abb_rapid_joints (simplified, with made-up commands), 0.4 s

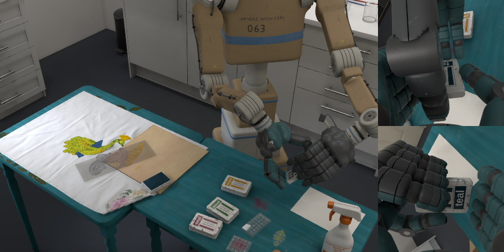R joints 35 5 82 37 -82 118, 672 -43 170, 38 57 -73, -8 -77 -64, 108, tips 0 -68 180, 43 65 184, 14 65 184, -14 65 184, -43 65 184. L joints 60 7 32 63 -86 -27, 673 -25 172, -6 -78 -63, -85 37 -37, 59, tips 0 44 180, 43 -41 184, 14 -41 184, -14 -41 184, -43 -41 184. Torso joints 530. Camera 1686 -539 1147, -79 11 -60, 14 99 -1
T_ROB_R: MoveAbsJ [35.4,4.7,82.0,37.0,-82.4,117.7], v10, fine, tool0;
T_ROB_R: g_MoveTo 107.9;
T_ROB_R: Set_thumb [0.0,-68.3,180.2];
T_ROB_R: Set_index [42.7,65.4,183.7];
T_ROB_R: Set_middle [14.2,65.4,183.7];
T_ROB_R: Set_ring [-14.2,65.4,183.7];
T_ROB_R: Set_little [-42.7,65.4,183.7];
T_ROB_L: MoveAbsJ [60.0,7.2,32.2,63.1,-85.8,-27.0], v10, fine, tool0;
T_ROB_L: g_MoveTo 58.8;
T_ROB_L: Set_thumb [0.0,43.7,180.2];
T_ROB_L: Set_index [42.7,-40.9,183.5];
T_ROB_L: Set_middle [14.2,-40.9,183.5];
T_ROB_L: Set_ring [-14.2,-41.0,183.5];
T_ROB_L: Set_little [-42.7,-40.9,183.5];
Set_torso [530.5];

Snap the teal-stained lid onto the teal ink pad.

T_ROB_R: MoveAbsJ [35.3,4.4,81.7,36.4,-81.8,117.9], v10, fine, tool0;
T_ROB_R: g_MoveTo 105.2;
T_ROB_R: Set_thumb [0.0,-65.3,180.2];
T_ROB_R: Set_index [42.7,63.4,183.7];
T_ROB_R: Set_middle [14.2,63.4,183.7];
T_ROB_R: Set_ring [-14.2,63.4,183.7];
T_ROB_R: Set_little [-42.7,63.4,183.7];
T_ROB_L: MoveAbsJ [60.0,7.3,32.0,63.1,-85.8,-27.0], v10, fine, tool0;
T_ROB_L: g_MoveTo 43.9;
T_ROB_L: Set_thumb [0.0,31.4,178.2];
T_ROB_L: Set_index [42.7,-35.1,182.5];
T_ROB_L: Set_middle [14.2,-35.0,182.5];
T_ROB_L: Set_ring [-14.2,-34.1,182.5];
T_ROB_L: Set_little [-42.7,-35.0,182.5];
